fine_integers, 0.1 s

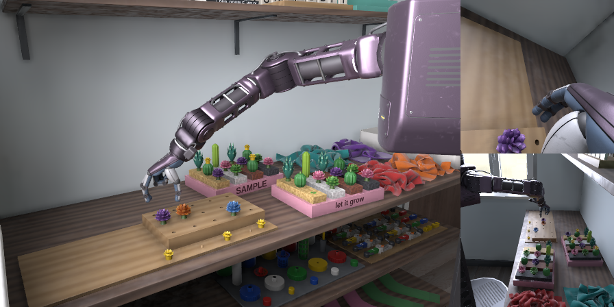R 599 -121 887, -1 1 -100, 99 17 -1, 60, tips 12 3 104, 20 75 105, 5 75 105, -8 34 55, -18 33 50. Base. Camera 198 674 1227, 26 -93 -26, -96 -27 -2
59874,-12114,88666,-20212,-23928,14,5974,1223,286,10433,2017,7503,10511,501,7536,10498,-827,3397,5525,-1800,3325,4959,0,0,0

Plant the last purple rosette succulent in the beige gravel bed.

60255,-11725,87842,-20139,-23974,8,6000,1234,316,10422,2014,7520,10510,496,7558,10490,-835,3327,5468,-1750,3330,4888,8,4,0
